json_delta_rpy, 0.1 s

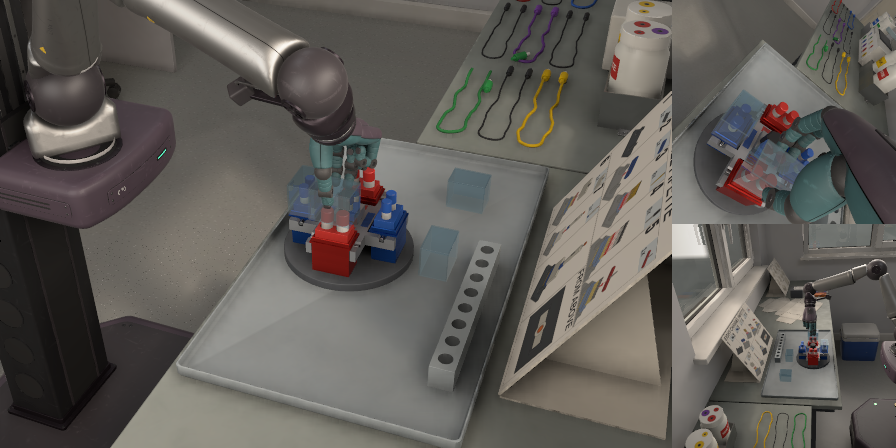R 527 -68 149, 0 -1 -100, -3 100 -1, 34, tips 16 22 124, 23 71 125, 6 71 125, -10 43 56, -22 41 51. Base. Camera 882 -968 778, -30 76 -58, 93 36 -1

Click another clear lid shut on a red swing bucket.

{"arm": {"position": {"x": 0.2, "y": 0.3, "z": -6.7}, "grip": 0.20}}
